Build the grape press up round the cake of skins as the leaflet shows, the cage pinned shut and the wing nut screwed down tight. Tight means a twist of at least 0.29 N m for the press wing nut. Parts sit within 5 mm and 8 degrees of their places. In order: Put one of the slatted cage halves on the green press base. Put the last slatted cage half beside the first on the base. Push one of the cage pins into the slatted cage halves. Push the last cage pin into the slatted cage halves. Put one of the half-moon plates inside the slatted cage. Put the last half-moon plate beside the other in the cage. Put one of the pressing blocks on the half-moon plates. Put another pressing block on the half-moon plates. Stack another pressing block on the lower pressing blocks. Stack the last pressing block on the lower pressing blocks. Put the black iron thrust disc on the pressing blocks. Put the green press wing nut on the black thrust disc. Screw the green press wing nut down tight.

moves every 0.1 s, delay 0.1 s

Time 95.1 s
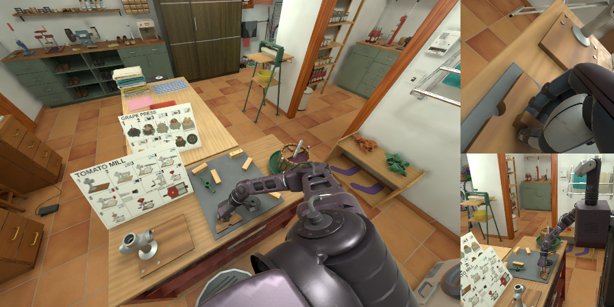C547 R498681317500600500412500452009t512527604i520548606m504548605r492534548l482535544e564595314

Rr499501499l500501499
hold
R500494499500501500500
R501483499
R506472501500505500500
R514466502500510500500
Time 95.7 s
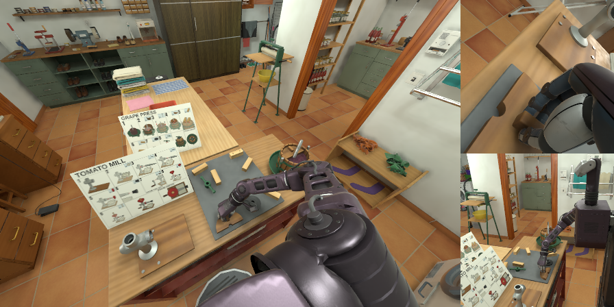C547 R498677317500600500412500453008t512527604i520548606m504548605r491535547l482536543e568591315

R525463504500516500500
R534459505500522500500
R539455506500526500500
R540454507500528501500
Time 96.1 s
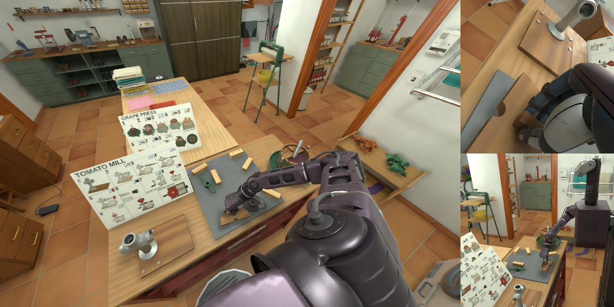C547 R509662319500600500403500476008t512527604i520548606m504548605r491535547l482536543e583575312

R541457508499529501500
R541462509499529500500
R541467512499529500500
R540473513499530500500
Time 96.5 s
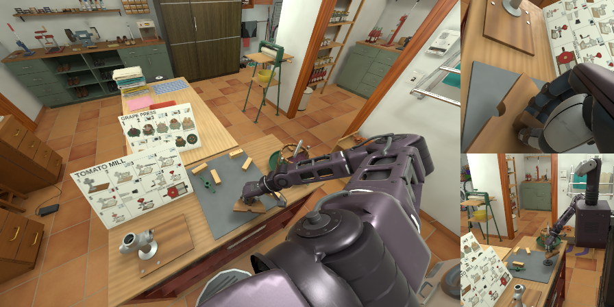C547 R528644324500600500402500520008t512527604i520548606m504548605r491535547l482536543e595554304

R539479514499530500500
R538484515500530500500
R539487517500531500500
R539490518500531500500
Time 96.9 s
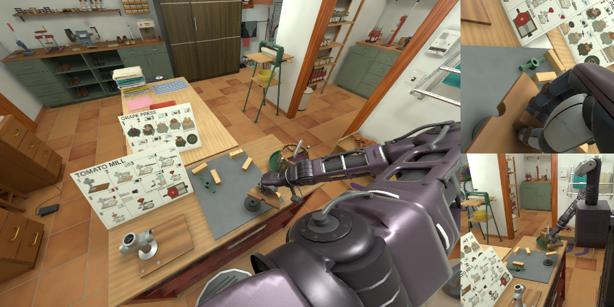C547 R542637330499600500416499554008t512527604i520548606m504548605r491535547l482536543e602545292

R539491518499530500500
R539490518500530499500
R539490518500530499500e509502475
R538490518500530500500e507506478
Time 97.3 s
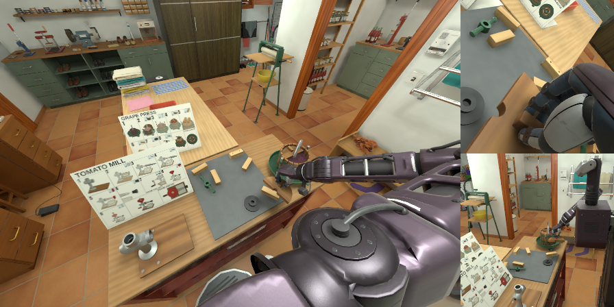C547 R558633337500600500445500583008t512527604i520548606m504548605r491535547l482536543e606545282

R538490519500530500500
R538490519500530500500
R538489519500529499500
R539490519500530499500t502523491i498487494r500501500
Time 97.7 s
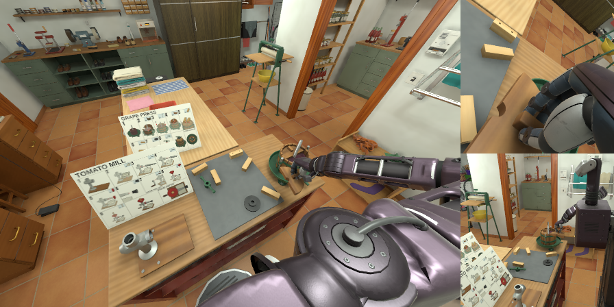C547 R573630345499600500483500599008t512527604i520548606m504548605r491535547l482536543e608547276

R537491519500530499500
R535492521500530499500
R531494523500530499500
R525498527500530499500
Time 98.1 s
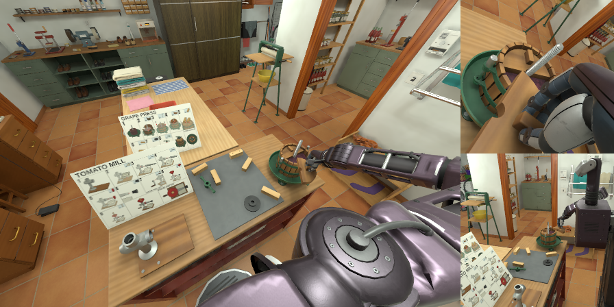C547 R588627353499600499524501597008t512527605i521547605m504548605r491536547l482536543e607549278

R518502531500529499500
R511506534500529499500
R506511537500530499500
R502514540500530499500
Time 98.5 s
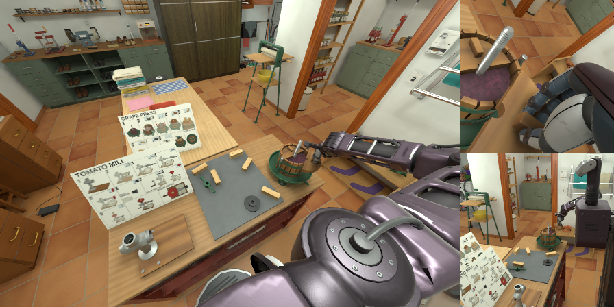C547 R596628365499600499561501579008t512527605i521547605m504548605r491536547l482536543e602552292

R499516540501528499500
R497517536500524499500
R495519527500518499500
R495521517500510499500
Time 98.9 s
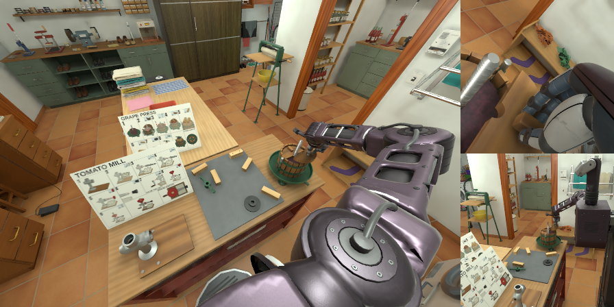C547 R596636381499600499587501550008t512527605i521547605m504548605r491536547l482536543e589557311

R496517507
R497509502
hold
hold
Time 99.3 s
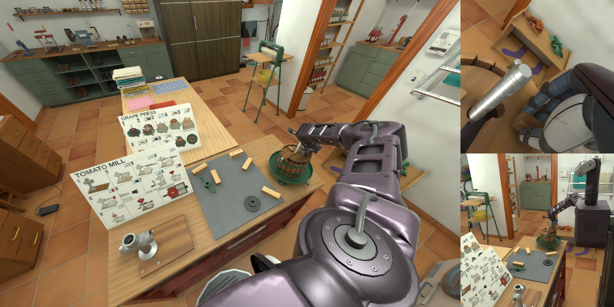C547 R595641383500600500588501547008t512526605i521547605m504548605r491536547l482536543e584559315

hold
R498501503501502502500
R496504506501504503500t503523491i496487494m501489495
R496508505500504503500
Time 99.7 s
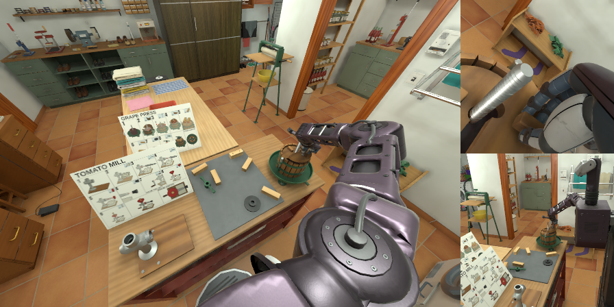C547 R595641384498600500589502546008t512526605i521547605m504548605r491536547l482536543e583560316

R497511501e490505507
R499513498i499488495m499491496e491505507
R500514498
R500515498
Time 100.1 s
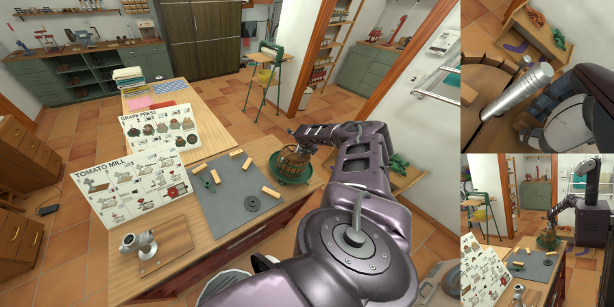C547 R594646385496600500590504544009t512527605i518547605m506548606r491536547l482536543e579562319

R499515498
R499509499
R499503499
hold
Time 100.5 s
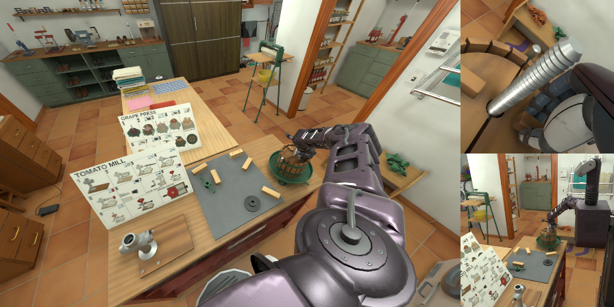C547 R595651385496600500590503544009t512527605i519547605m505548606r491536547l482536543e577565320

hold
Rt502512497i499494498m500495498
Rt499500500i500499500m500499500
Rt500498500i500502500m500502500
Rt500496500i500504500m500504500
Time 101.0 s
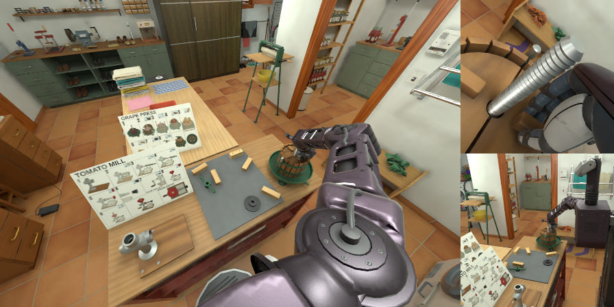C547 R594651385496600500590503544012t512524605i519548605m506549606r491536547l482536543e577565320

Rt500494499i500508499m500509499r500500501l500500501
Rt501495500i500508500r500497503l500498504
Rt501499500m500505500r500498505l500499503
Ri500502500r500499503l501498504
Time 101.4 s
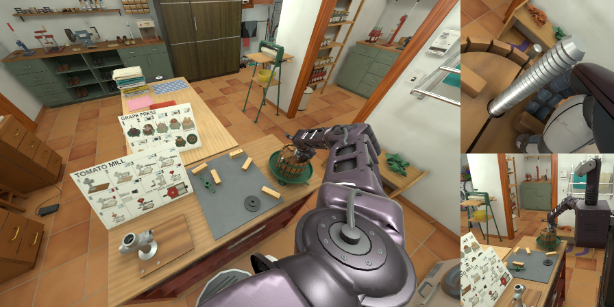C547 R594651385496600500590504544025t512519605i519556605m506557605r491534550l481534545e577565320

Rt500502500r500500502l500500502
Rm500499500r500500502
Rt500501500l500500501
Rr500500502l500500501
Rr500500502
Rl500500501
Rr500500502
R499493498
